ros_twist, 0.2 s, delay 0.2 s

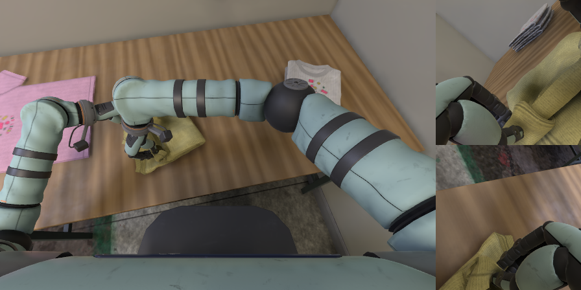R 333 182 52, 17 -28 -94, -49 81 -33, 0, tips 13 34 103, 18 46 105, 4 46 105. L 442 247 51, 20 -30 -93, -51 78 -36, 1, tips 13 -36 102, 14 -49 105, 4 -48 105. Base. Head 0 58. Camera 121 3 552, 42 0 -91, 0 -100 0

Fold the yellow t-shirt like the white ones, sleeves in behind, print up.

right_twist: {linear: {x: 0.002, y: -0.002, z: -0.006}, angular: {x: 0.00, y: 0.00, z: 0.00}}
right_gripper: {position: 0.000}
right_thumb: {thumb_x: 0.000, thumb_y: 0.000, thumb_z: 0.000}
right_index: {index_x: 0.000, index_y: 0.000, index_z: 0.000}
right_middle: {middle_x: 0.000, middle_y: 0.000, middle_z: 0.000}
left_twist: {linear: {x: 0.000, y: -0.001, z: -0.004}, angular: {x: 0.00, y: 0.00, z: 0.00}}
left_gripper: {position: 0.000}
left_thumb: {thumb_x: 0.000, thumb_y: 0.000, thumb_z: 0.000}
left_index: {index_x: 0.000, index_y: 0.000, index_z: 0.000}
left_middle: {middle_x: 0.000, middle_y: 0.000, middle_z: 0.000}
cmd_vel: {linear: {x: 0.000, y: 0.000}, angular: {z: 0.00}}
head: {pan: 0.00, tilt: 0.00}
